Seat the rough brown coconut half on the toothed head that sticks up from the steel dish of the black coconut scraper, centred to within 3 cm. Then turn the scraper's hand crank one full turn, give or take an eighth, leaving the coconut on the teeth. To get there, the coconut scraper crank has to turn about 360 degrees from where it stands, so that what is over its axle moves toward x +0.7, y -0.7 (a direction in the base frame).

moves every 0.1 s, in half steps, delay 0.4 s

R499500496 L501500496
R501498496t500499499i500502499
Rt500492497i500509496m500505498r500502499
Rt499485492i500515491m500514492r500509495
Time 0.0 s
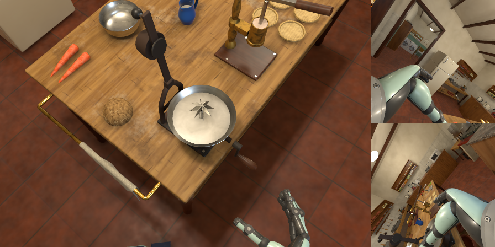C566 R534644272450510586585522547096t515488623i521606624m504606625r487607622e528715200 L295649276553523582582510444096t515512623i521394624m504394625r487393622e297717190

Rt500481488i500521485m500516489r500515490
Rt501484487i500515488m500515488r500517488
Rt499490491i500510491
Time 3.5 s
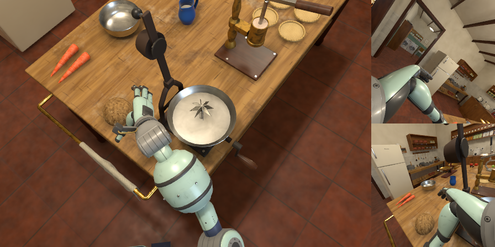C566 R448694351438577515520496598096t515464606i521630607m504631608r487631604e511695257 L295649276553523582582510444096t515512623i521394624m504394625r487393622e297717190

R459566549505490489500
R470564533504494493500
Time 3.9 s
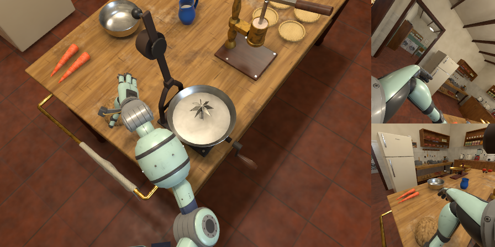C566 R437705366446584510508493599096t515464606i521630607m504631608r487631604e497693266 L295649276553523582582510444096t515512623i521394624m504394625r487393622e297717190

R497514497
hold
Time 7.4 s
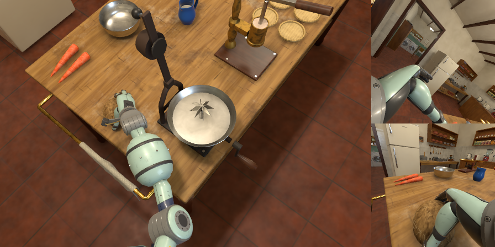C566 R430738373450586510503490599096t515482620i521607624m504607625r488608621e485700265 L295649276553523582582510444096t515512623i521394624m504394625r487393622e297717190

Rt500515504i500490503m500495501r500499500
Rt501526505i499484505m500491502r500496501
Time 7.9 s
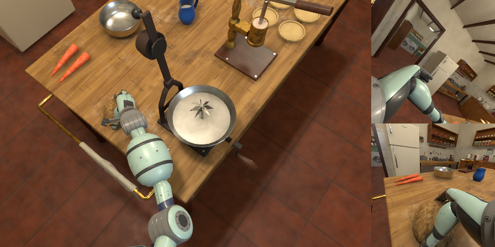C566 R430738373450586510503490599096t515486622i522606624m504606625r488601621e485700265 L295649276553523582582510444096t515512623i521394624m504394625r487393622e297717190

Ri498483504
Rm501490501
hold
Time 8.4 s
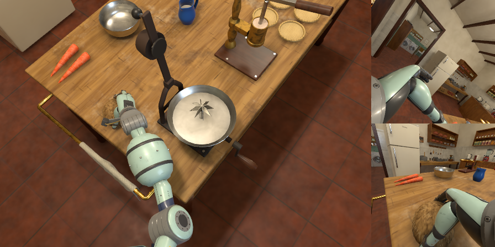C566 R430738373450586510503490599096t515487623i522604625m503605625r487600622e485700265 L295649276553523582582510444096t515512623i521394624m504394625r487393622e297717190

R501494496t500501500i500501500m500501500r500501500
Rt500501500
Rt500500499i500501500m500501500r500502500
Ri500501500m500502499r500502500
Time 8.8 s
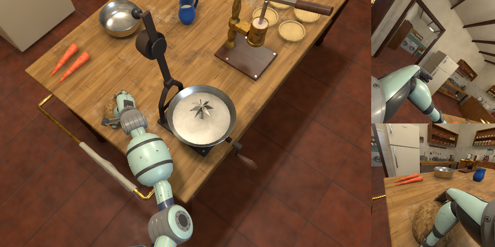C566 R430738373450586510503490600096t515486622i522605625m503605625r487600622e485700266 L295649276553523582582510444096t515512623i521394624m504394625r487393622e297717190

Rt500497498i500504498m500504498r500504500
Rt500493496i499508495m500507496r500509497
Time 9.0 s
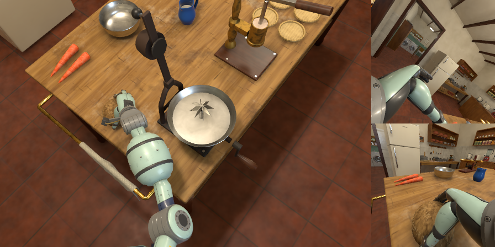C566 R430737373450586510503491600096t515485622i522605624m503606625r487601622e485700266 L295649277553523582582510444096t515512623i521394624m504394625r487393622e297717190

R499496496i499511494m500508495r500511495
Ri499512493r500509495
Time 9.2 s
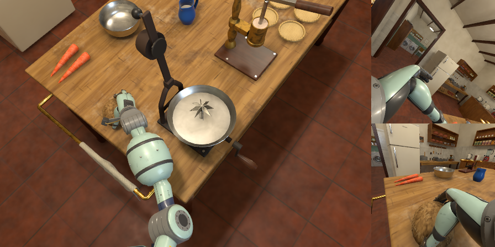C566 R430737373450586510503490599096t515485621i522606624m503607625r487602622e486700266 L295649276553523582582510444096t515512623i521394624m504394625r487393622e297717190

Rm501503498r500506497
Ri500506496
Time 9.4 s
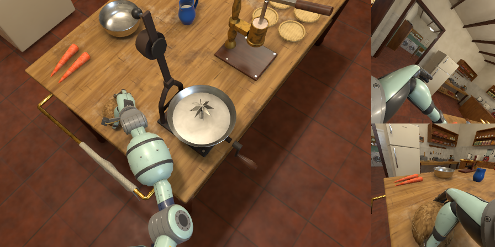C566 R430737373450586510503490599096t515482620i522607624m503611623r487606621e486700266 L295649276553523582582510444096t515512623i521394624m504394625r487393622e297717190

Ri500504497
Rt500501501i500492504m500498502r501498501
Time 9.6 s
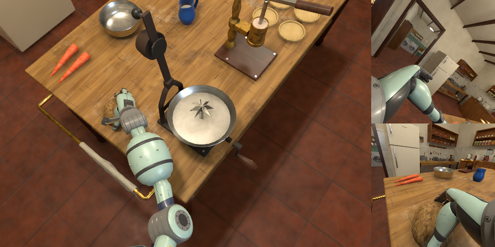C566 R430737374450586510503490599096t515478618i521613621m503615620r487614617e485700266 L295649276553523582582510444096t515512623i521394624m504394625r487393622e297717190

Rt500504502i500486505m500495503r501494503
Rt500504502m500495503
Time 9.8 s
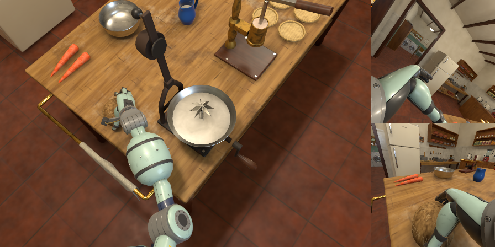C566 R430737374450586510503490599096t515478617i521615620m504616619r487616616e485700266 L295649276553523582582510444096t515512623i521394624m504394625r487393622e297717190

Rt500503502i500497501m500494503r500495503
Ri500504499m500495503r500496502
Rt500497498m500495502r500496502
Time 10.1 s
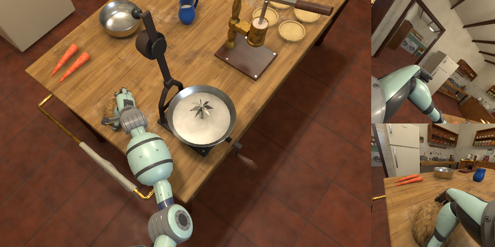C566 R430737374450586510503490599096t515479618i521606624m504614621r488614618e485700266 L295649276553523582582510444096t515512623i521394624m504394625r487393622e297717190

Rm500495501r500496501
Rm500495500r500496501
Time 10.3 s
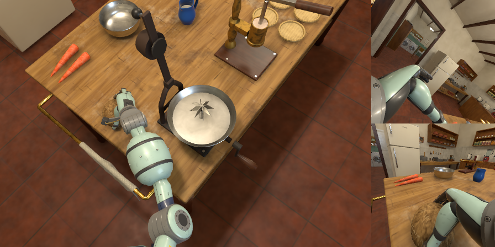C566 R430737374450586510503490599096t515481619i521600626m504611623r488610619e485700266 L295649276553523582582510444096t515512623i521394624m504394625r487393622e297717190

Rm500495500r500495500
Rt500499500m500494500r500495500
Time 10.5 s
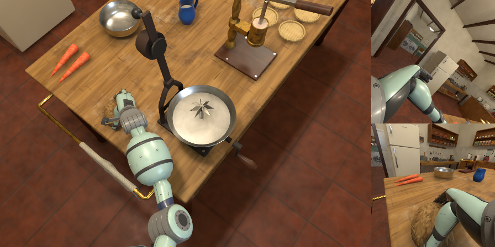C566 R430737373450586510503490600096t515481619i521604625m504607625r488608621e485700266 L295649276553523582582510444096t515512623i521394624m504394625r487393622e297717190

Rm500494500r500495500
Rt500501500i500499500m500499500r500496500
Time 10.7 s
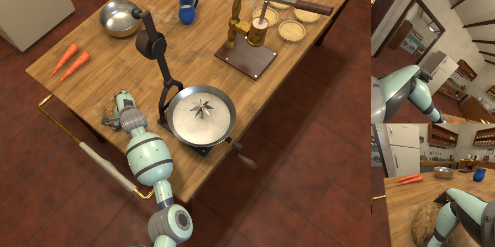C566 R430737374450586510503490599096t515478617i521605625m504603625r488604622e485700266 L295649276553523582582510444096t515512623i521394624m504394625r487393622e297717190

Rt500512504i500492502m500497501
Rt500523507i500486504m500494501
Rt500530506i500483503m500489500r500498500
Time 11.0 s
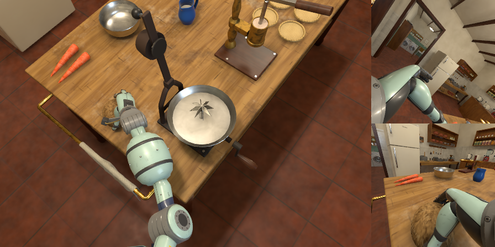C566 R430737374450586510503490599096t515478618i521605625m504600625r488600621e485700266 L295649276553523582582510444096t515512623i521394624m504394625r487393622e297717190

Rt499525504i499486502m500486500
Rt498525503i499482502m501481499r500494501
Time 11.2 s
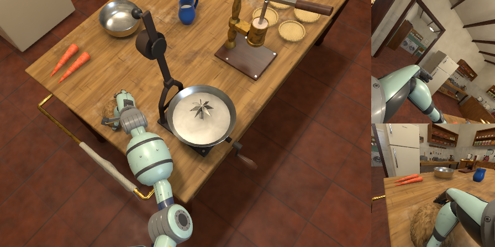C566 R430737374450586510503490599096t515480618i521602625m504600625r488598621e485700266 L295649276553523582582510444096t515512623i521394624m504394625r487393622e297717190

Rt496523503
Rt495523502i499481502
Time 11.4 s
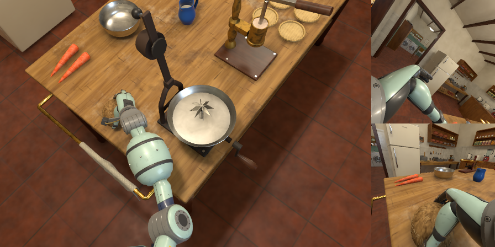C566 R430737373450586510503491600096t517487622i521599626m504602625r488598621e485700266 L295649276553523582582510444096t515512623i521394624m504394625r487393622e297717190

Ri499482502
hold
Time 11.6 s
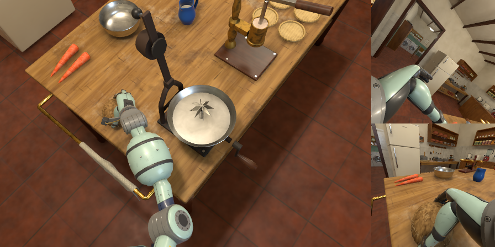C566 R430737373450586510503491600096t518488623i521599626m503603625r488598621e485700266 L295649276553523582582510444096t515512623i521394624m504394625r487393622e297717190

hold
Rt494523502m502481500
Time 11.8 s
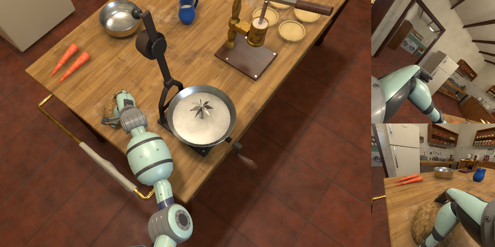C566 R430737374450586509503491600096t517487622i521598626m503602625r488597622e485700266 L295649276553523582582510444096t515512623i521394624m504394625r487393622e297717190

hold
Rt493522502
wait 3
R500498494t492521502
hold
hold
R502494494
R502486494
R501476496
